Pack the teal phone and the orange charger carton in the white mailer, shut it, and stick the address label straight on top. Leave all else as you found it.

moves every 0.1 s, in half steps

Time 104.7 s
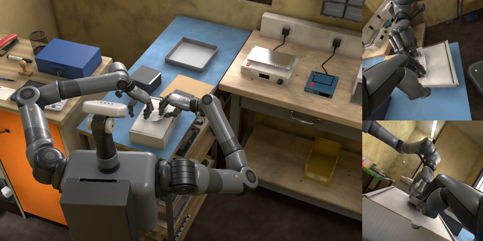C544 R471824595429570510433430524000t517530622i523547622m506547623r487550621e549830507 L448829595481598490403480489039t517482623i526426624m506427624r485425621e356772556

Rt500494501i501508501m500508501r499507500 Lm500493502
Rt500492501i501514502m500513501r499512500 Li500498500m500493503
Rt500491501i501514502m500513501 Lm500492503
Rt500493501i501510501m500510501r499508500 Li500498501
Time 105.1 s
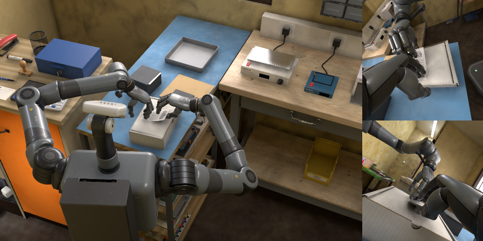C544 R471824595429570510433430524022t517522623i525561624m506560624r486561621e549830507 L448829595482598490403480489039t517482623i526425624m506427624r485425621e356773556

L497514500i500498501m500491503
Ri500502500 L496504499
L496494496m500491503e500486497
Rt501500500 L494496489e494486495
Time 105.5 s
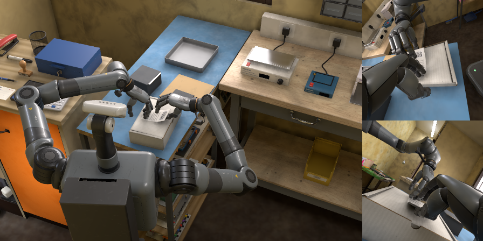C544 R471825596429570510433430524028t517519624i525563624m506564624r486564621e549830507 L447828595481598489403480489043t517482623i526424625m506421626r485425621e355771556

Rt500501500 L492502482i500501500
L492514485m500498501
Rt499502500 L494522492m500500501
L496524496m500501500
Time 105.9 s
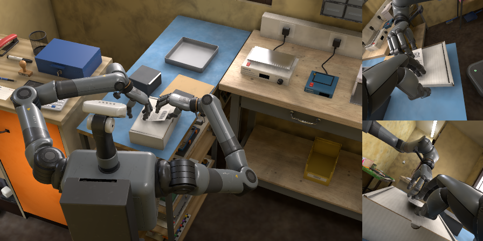C544 R471824595429570510433430524026t517521624i525564624m506564624r486564621e549829507 L447829593482598491403481488043t517482623i526424625m506421625r485425621e353771555

L494520497m500501500
Rt500501500 L497508503m500501501
Rt500503500 L499496516m500502501
Rt500504500 L510496545
